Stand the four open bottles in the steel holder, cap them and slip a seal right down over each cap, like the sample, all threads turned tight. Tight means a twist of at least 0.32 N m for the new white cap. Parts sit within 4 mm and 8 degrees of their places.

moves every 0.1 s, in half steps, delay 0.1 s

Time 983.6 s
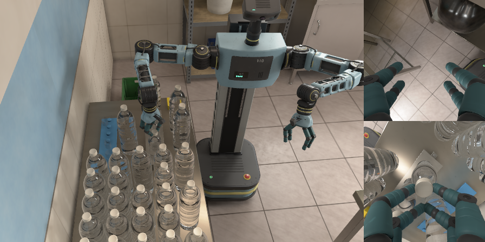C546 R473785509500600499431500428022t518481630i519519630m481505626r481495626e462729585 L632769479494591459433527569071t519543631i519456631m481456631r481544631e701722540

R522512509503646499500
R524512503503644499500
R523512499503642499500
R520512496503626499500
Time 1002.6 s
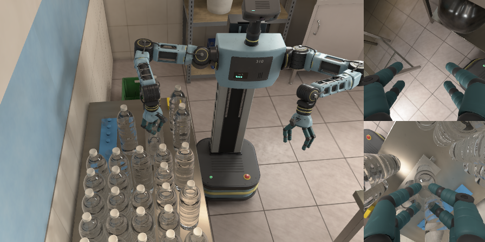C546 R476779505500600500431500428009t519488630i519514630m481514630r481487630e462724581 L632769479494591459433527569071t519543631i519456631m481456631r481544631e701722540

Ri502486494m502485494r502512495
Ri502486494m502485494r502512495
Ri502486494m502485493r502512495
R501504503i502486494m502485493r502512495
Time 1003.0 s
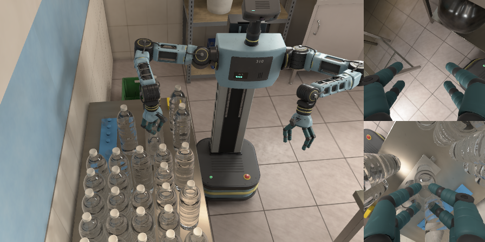C546 R476779505500600500431500428009t519488630i519514630m481514630r481487630e462724581 L632769479494591459433527569071t519543631i519456631m481456631r481544631e701722540

R501516503i502486494m502485493r502512495
R501526503i502486494m502485493r502512495
R501530503i502486494m502485493r502512495
R501532503i502486494m502485493r502512495
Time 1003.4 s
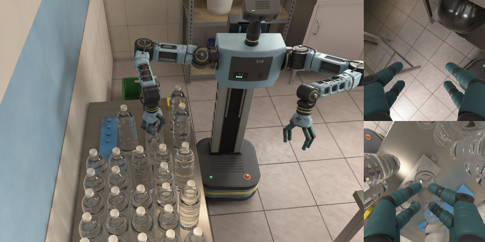C546 R476782505500600500431500428009t519488630i519514630m481514629r481487630e462724581 L632769479494591459433527569071t519543631i519456631m481456631r481544631e701722540

R501532503i502486494m502486494r502511496
R501536503i502487495m502486494r502511496
R499530502i502487495m502486494r502511496
R499522502500500500500i502487495m502486494r502512495
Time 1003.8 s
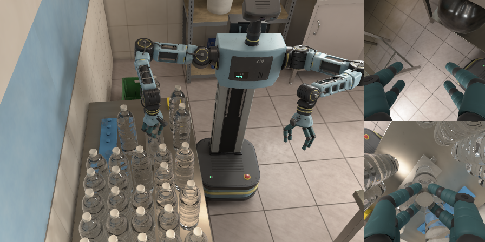C546 R476785505500600499431499428009t519489630i519514629m481514629r481486630e462724581 L632769479494591459433527569071t519543631i519456631m481456631r481544631e701722540

Ri500486494m500486495r500513494
R499516504
R499506504
R499500504
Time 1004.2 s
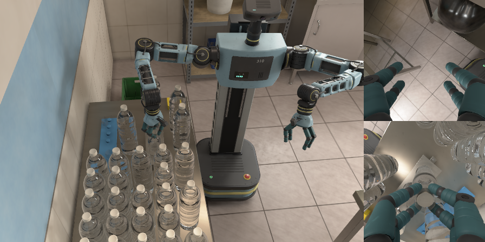C546 R476785505500600499431499428009t519489629i519514629m481514629r481487629e462724581 L632769479494591459433527569071t519543631i519456631m481456631r481544631e701722540

hold
hold
hold
hold
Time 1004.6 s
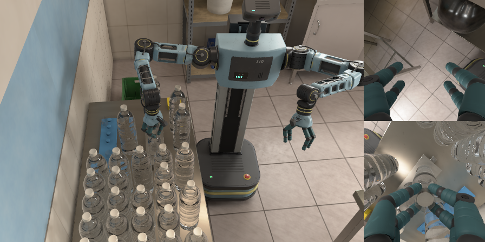C546 R476785505500600499431499428009t519489629i519514629m481514629r481487629e462724581 L632769479494591459433527569071t519543631i519456631m481456631r481544631e701722540

hold
R501500503t499507497i500489496m500489496r500510496
Rt500502499i500496499m500496499r500503499
R501498503t500499500i500501500m500501500r500499500
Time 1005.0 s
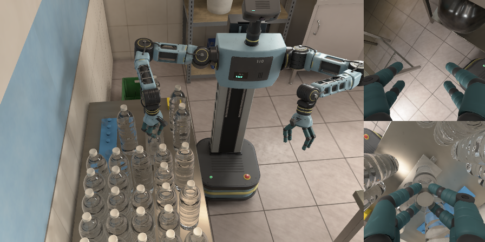C546 R476785506500600499431500428009t519489629i519514629m481514629r481487629e462724581 L632769479494591459433527569071t519543631i519456631m481456631r481544631e701722540

R501496503t500497500i500503500m500503500r500497500
R501484503t500495500i500505500m500505500r500495500
R499466504497500501500t499490501i500508501m500509501r500491501
R491438508496500505500t499489501i500509501m500509501r500490501
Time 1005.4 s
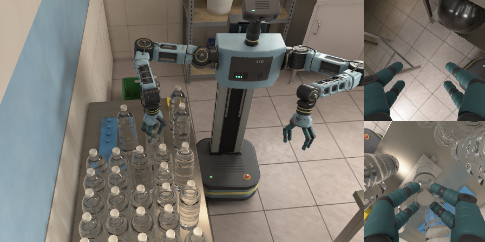C546 R476784506500600500431500428018t520484630i519518630m481518630r481483630e462724581 L632769479494591459433527569071t519543631i519456631m481456631r481544631e701722540

R478414516494502511500t499492501i500506501m500505501r500495501
R451392529489504522500t499497501i500502501m500501501
R424380543485506533500i500499500e513462565
R399382561484510539500t500501500e522456584
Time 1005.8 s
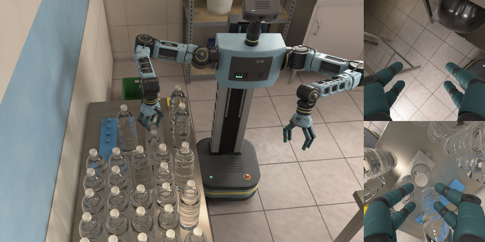C546 R471770508493600495431492429033t519476631i519525631m481524631r481476631e463721585 L632769479494591459433527569071t519543631i519456631m481456631r481544631e701722540

R384394577484514537500i500499500e531458596
R373420592487520527500e538464600
R364448606492524518500
R361478616498528506500
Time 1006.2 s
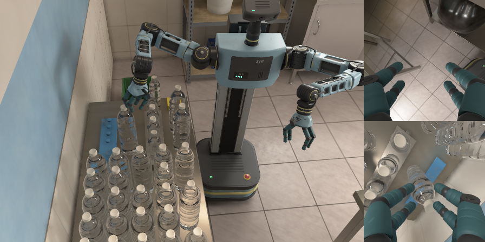C546 R451754520474596488428472436031t519476631i519524631m481524631r481477631e467714600 L632769479494591459433527569071t519543631i519456631m481456631r481544631e701722540

R362504620501528498500
R369536618502530492500
R379562613506530489500
R396590604506528489500
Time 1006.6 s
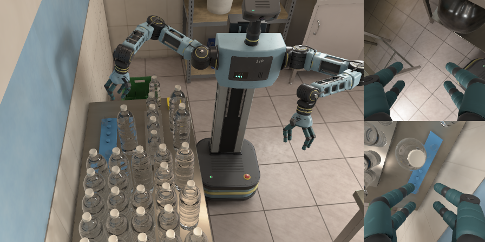C546 R429755538474596492419473448031t519477631i519524631m481524631r481477631e473712612 L632769479494591459433527569071t519543631i519456631m481456631r481544631e701722540

R411610591507524490500
R425626579507522492500
R438636571507518492500
R447640563506516494500
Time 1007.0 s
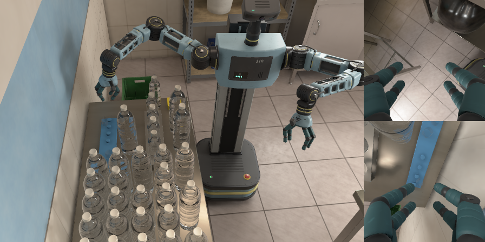C546 R415773552480598498411481459031t519477631i519524631m481524631r481477631e473714614 L632769479494591459433527569071t519543631i519456631m481456631r481544631e701722540

R455644557506514494500
R461644551506514494500
R467644544504512493500
R471640539504512495500
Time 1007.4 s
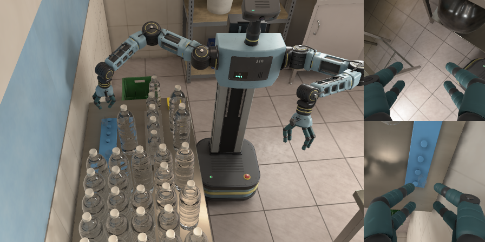C546 R407796561484599503407486466031t519476631i519524631m481523631r481477631e470719610 L632769479494591459433527569071t519543631i519456631m481456631r481544631e701722540

R477630535503510497500
R483604528505508497500
R487576521
R494542513
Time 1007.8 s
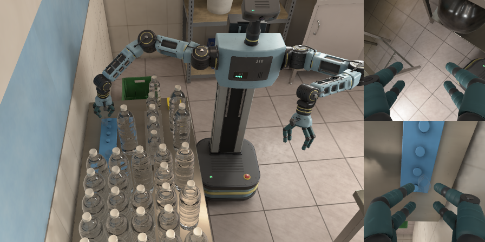C546 R403816566488599505405490471031t519476631i519524631m481523631r481477631e466726603 L631769479494591459433527569071t519543631i519456631m481456631r481544631e701722540

hold
hold
hold
hold
R499514504
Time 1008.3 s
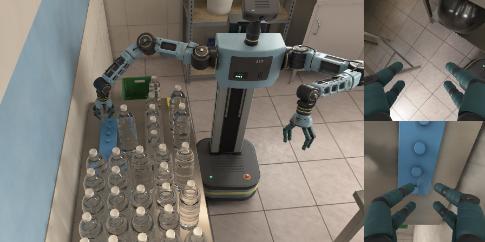C546 R402820567488599506405490471031t519476631i519524631m481523631r481477631e465728601 L632769479494591459433527569071t519543631i519456631m481456631r481544631e701722540

R496528507
R493544508500502500500
R494552506
R496550505
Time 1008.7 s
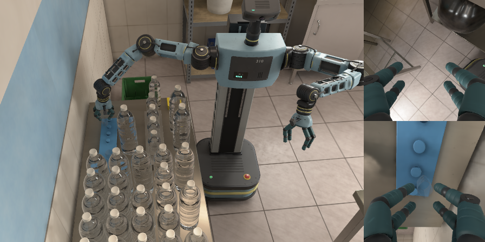C546 R402824568488599506405490471031t519476631i519524631m481523631r481477631e464730599 L632769479494591459433527569071t519543631i519456631m481456631r481544631e701722540

R499542504
hold
R501512503
hold
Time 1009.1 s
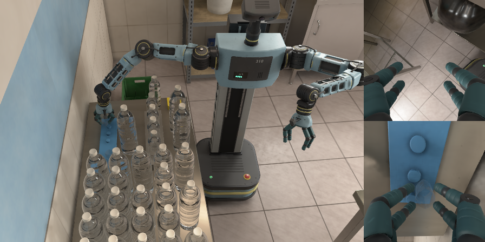C546 R401832569488599506405490472031t519476631i519524631m481523631r481477631e463733594 L631769479494591459433527569071t519543631i519456631m481456631r481544631e701722540

hold
R501498503
hold
Rt500504500i500495500m500495500r500504500
hold
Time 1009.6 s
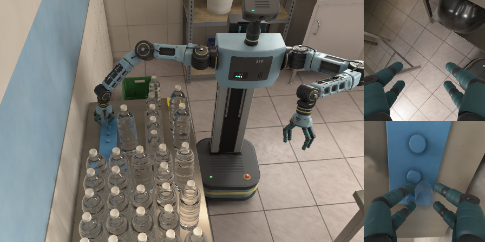C546 R401832569488599506405490472031t519477631i519524631m481523631r481477631e463733594 L632769479494591459433527569071t519543631i519456631m481456631r481544631e701722540

Rt500504500i500495500m500495500r500504500
Rt500504500i500495500m500495500r500504500
Rt500504500i500495500m500495500r500504500
Rt500504500i500495500m500495500r500504500
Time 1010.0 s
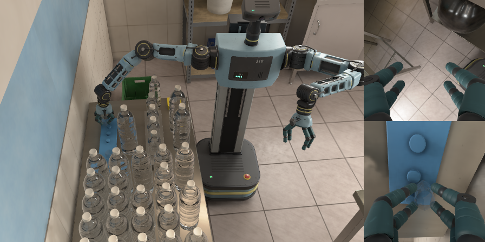C546 R401832569488599506405490472020t519482631i519518631m481518631r481481631e463733594 L632769479494591459433527569071t519543631i519456631m481456631r481544631e701722540

Rt500499500i500495500m500499500r500504500
Rt500502500i500497499m500496499r500502500
Rt500506498i500491496m500489496r500509497
Rt500511496i500485493m500483493r500515494
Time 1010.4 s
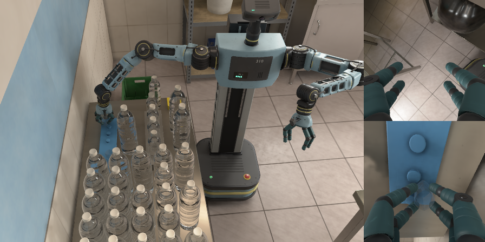C546 R401832569488599506405490472016t519483631i519515631m481516632r481483631e463733594 L632769479494591459433527569071t519543631i519456631m481456631r481544631e701722540

R502490501t500512495i500484492m500482492r500517492e503502509
R502476501i500485494m500485493r500516493
R504450501t499509496
R504420499
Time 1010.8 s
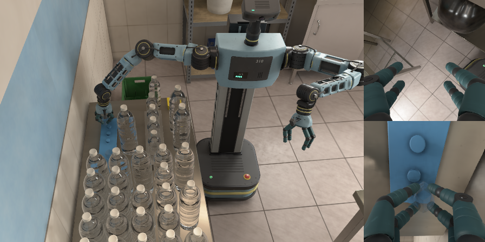C546 R401830568488599506405490472011t519486630i519513630m481512630r481485630e463733595 L631769479494591459433527569071t519543631i519456631m481456631r481544631e701722540

R518392491
R537368476501500498500
R558354462501500496500
R571346453500500494500
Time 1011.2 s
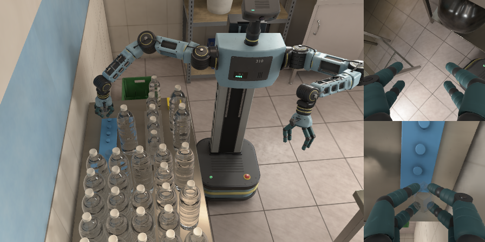C546 R404814566488599506404491472011t519486630i519513630m481512630r481485630e466727603 L631769479494591459433527569071t519543631i519456631m481456631r481544631e701722540

R579346447500500494500
R586348447500500494500e525462535
R597358445498500493500
R610370442497500495500
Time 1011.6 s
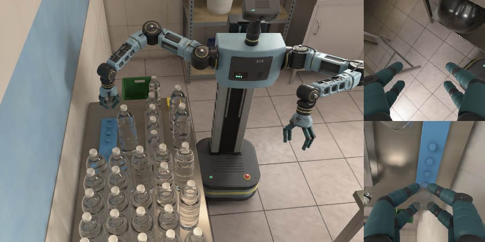C546 R417789558491599506404493472011t519486630i519513630m481512630r481485630e470718610 L632769479494591459433527569071t519543631i519456631m481456631r481544631e701722540

R627392441497500497500
R646420441496500501500
R659450441493498502500
R669480442492498504500
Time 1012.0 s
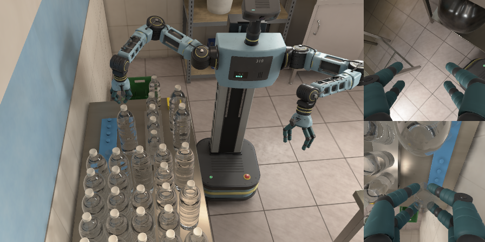C546 R437772548490599504404492472011t519486630i519513630m481512630r481485630e474714615 L632769479494591459433527569071t519543631i519456631m481456631r481544631e701722540

R664500445492500500500e499502502
R653512447494500494500e486510483
R624512451496500486500
R588510459498500480500
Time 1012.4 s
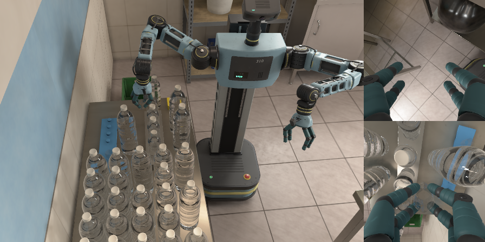C546 R462772539489599500405490472011t519486630i519513630m481512630r481485630e474713615 L632769479494591459433527569071t519543631i519456631m481456631r481544631e701722540

R555508471500500479500
R528504484
hold
R506500500499500496500
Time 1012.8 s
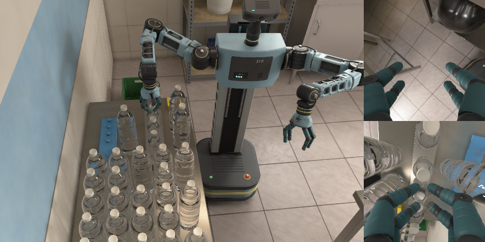C546 R471773534498600501404499472011t519486630i519513630m481512630r481485630e471715610 L632769479494591459433527569071t519543631i519456631m481456631r481544631e701722540

hold
hold
R503504490
R505510478498500499500
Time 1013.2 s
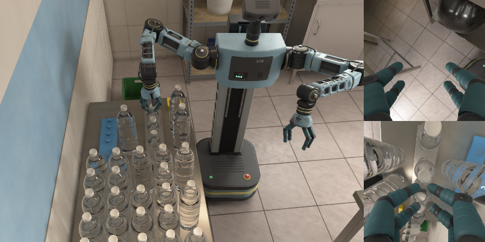C546 R471773534500600501404500472011t519486630i519513630m481512630r481485630e471715610 L632769479494591459433527569071t519543631i519456631m481456631r481544631e701722540

R508516469
R510520469
R507522479
R506520489
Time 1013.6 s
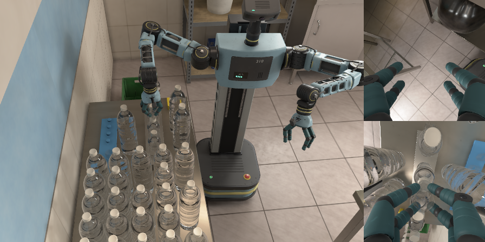C546 R472776529500600500404500472011t519486630i519513630m481512630r481485630e469716606 L632769479494591459433527569071t519543631i519456631m481456631r481544631e701722540

R503518497t499508497i501486494m501486494r501516493
R502514501
hold
R501504503
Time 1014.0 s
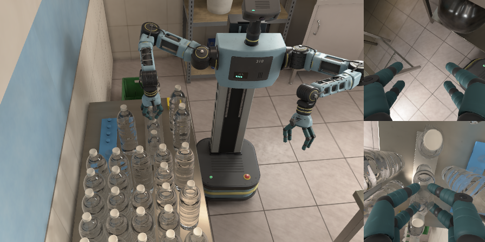C546 R473779528500600500404500472011t519486630i519513630m481512630r481485630e468716604 L632769479494591459433527569071t519543631i519456631m481456631r481544631e701722540

hold
hold
hold
R501510503
R501520503
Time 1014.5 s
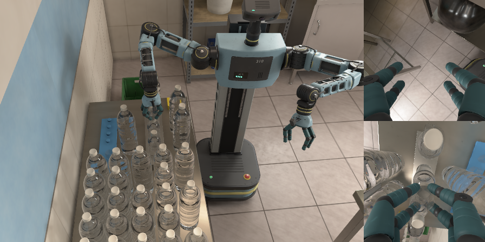C546 R473779528500600500404500472011t519486630i519513630m481512630r481485630e468716604 L632769479494591459433527569071t519543631i519456631m481456631r481544631e701722540

R501530503
R501532503
R501532503
R501532503
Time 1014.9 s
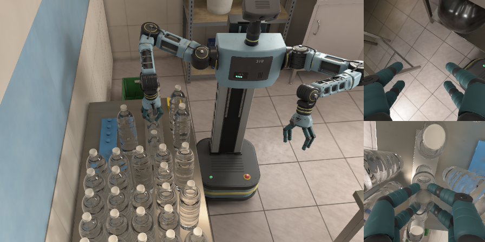C546 R473783528500600500404500472011t519486630i519513630m481512630r481485630e468716604 L632769479494591459433527569071t519543631i519456631m481456631r481544631e701722540

R501530503
R501526503
R501520503t499509497i500485494m500485493r500514494
R499518502
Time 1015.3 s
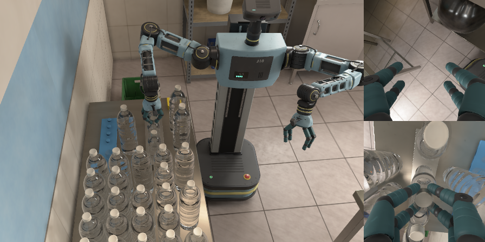C546 R473786528500600499404499472010t519486629i519513630m481512630r481486630e467716603 L632769479494591459433527569071t519543631i519456631m481456631r481544631e701722540

R499508502
R499500502
R499498502
hold
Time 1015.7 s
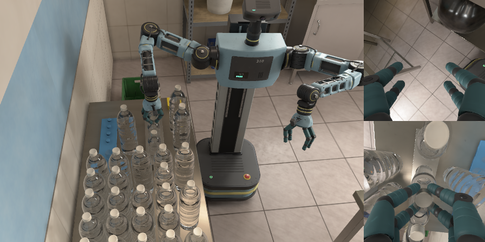C546 R473786528500600499404500472010t519486630i519513630m481512630r481486629e467716603 L632769479494591459433527569071t519543631i519456631m481456631r481544631e701722540

hold
hold
hold
R501500503t500504498i500493497m500493497r500507497 L511490499500492500500
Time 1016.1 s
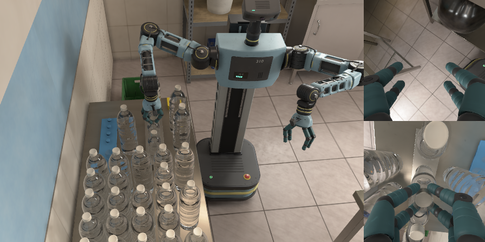C546 R473786528500600500404500472010t519486630i519513630m481512630r481485630e468716603 L632769479494591459433527569071t519543631i519456631m481456631r481544631e701722540

R502498501t500500499i500500499m500499500r500500499 L524478497503482499500
Rt500498500i500502500m500502500r500498500 L554460496503468497500
R502496501t500496500i500504500m500504500r500496500 L581444494504460495500
R501484503t499493501i500508501m500509501r500493501 L615432494502460494500
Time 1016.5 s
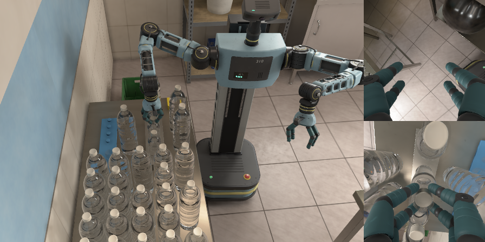C546 R473786528500600500404500472014t520484630i519514630m481513630r481483630e468716603 L636765478499591459426527562071t519543631i519456631m481456631r481544631e701721541

R504468501497500501500t499492501i500510501m500511501r500492501 L639428498501464496500
R507446492493500502500t499493501r500492501 L655428500501474496500e546500573
R512430474484500503500t500498501i500504501m500504501r500497501e499510504 L664432505501484498500e543504578
R528426438467500506500i500501500m500501500 L665436508501490498500e539508577
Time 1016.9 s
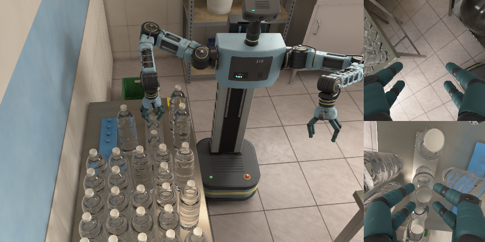C546 R473780527499600498404499472031t519476631i519523631m481523631r481476631e468716604 L658754477508592461416528547071t519543631i519456631m481456631r481544631e707720549

R544430401450498512500t500501500r500501500 L665440510501492498500e532510571
R567434379445496510500 L664442512501490496500
R586436374448492507500r500501500 L663444514501484496500
R608440383463488499500 L663446515501478496500
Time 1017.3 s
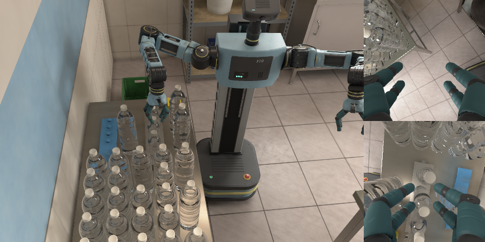C546 R480769511494596474405487473031t519477631i519523631m481523631r481476631e466719601 L685744478510592462414528543071t519543631i519456631m481456631r481544631e712721561

R625444397475484494500 L660448517499472496500
R641450412486484491500 L650452518500468494500
R651458426492484491500 L634458519498466493500
R656464438496486492500 L604468516498470493500
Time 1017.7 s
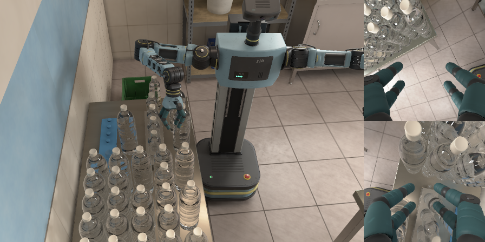C546 R497761496498592461407485468031t519477631i519523631m481523631r481476631e462725583 L707736480516592464410529532071t519543631i519456631m481456631r481544631e714722566

R660468445496488492500e542560320 L574478513498476493500
R660470450495490494500e566544324 L541488509
R659472454495492494500e583526335 L519492506
R651474459497492497500e587514357
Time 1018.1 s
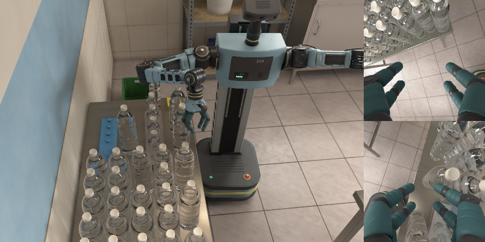C546 R526755484505591459409488461031t519477631i519523631m481523631r481476631e467736553 L722732482524591466407532518071t519543631i519456631m481456631r481544631e714722566

R637478465497494497500 L501498503
R606482475
R574488484499496497500
R540492492
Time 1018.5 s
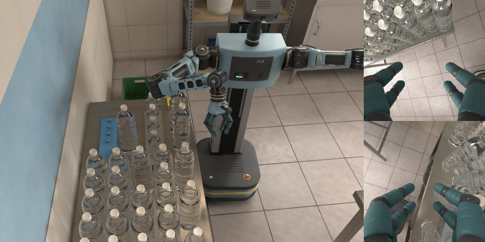C546 R546752479507591459410488459031t519477631i519523631m481523631r481476631e481737532 L722732482525591466407532518071t519543631i519456631m481456631r481544631e714722566

R515498498499498497500
hold
R497500501
hold
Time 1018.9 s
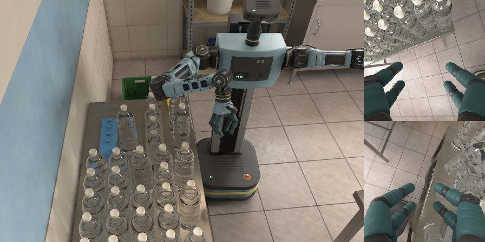C546 R551751478508591458410489458031t519477631i519523631m481523631r481476631e485737529 L722732483525591466407532518071t519543631i519456631m481456631r481544631e714722566

hold
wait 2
R495500503 L495498503
L493498502
hold
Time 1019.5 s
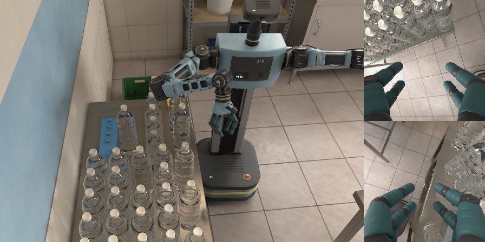C546 R551751477509590458410489458031t519477631i519523631m481523631r481476631e485737529 L722732482525591466407532518071t519543631i519456631m481456631r481544631e714722566

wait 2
L499498502
hold
B500500499
B500501496
B500502492
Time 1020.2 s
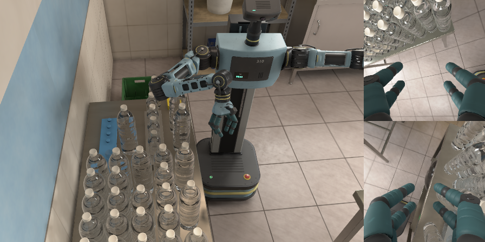C546 R551751477509590458410489458031t519477631i519523631m481523631r481476631e485737529 L722732482525591466407532518071t519543631i519456631m481456631r481544631e714722566

B500504488
B500505483
B500506479
B501507474
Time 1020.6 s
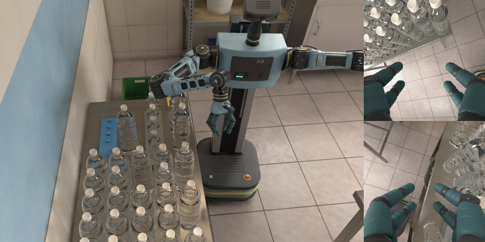C546 R549751478507590458409489460031t519477631i519523631m481523631r481476631e484737532 L720732479524591465407532520071t519543631i519456631m481456631r481544631e714722562

B501508470
B501509466
B500510462
B501512458
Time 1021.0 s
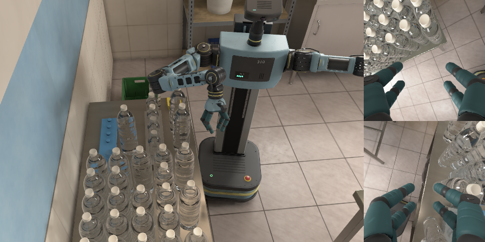C546 R541751482504590458406489469031t519477631i519523631m481523631r481476631e482737541 L712732467521591463410532528071t519543631i519456631m481456631r481544631e714722551

B501513454
B501514451
B501514447
B501515443
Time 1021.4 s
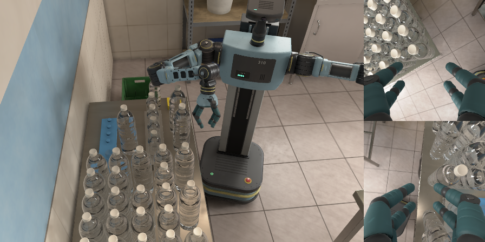C546 R532751489498590457402489481031t519477631i519523631m481523631r481476631e480737555 L699732452516591461414532540071t519543631i519456631m481456631r481544631e712722535

B502516440
B502518437
B502518434
B501519430
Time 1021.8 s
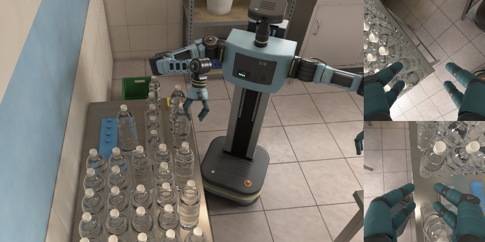C546 R520751500491590458401489498031t519477631i519523631m481523631r481476631e481737574 L679732435509591459422532554071t519543631i519456631m481456631r481544631e706722514

B502520427
B502521425
B502521423
B502521421
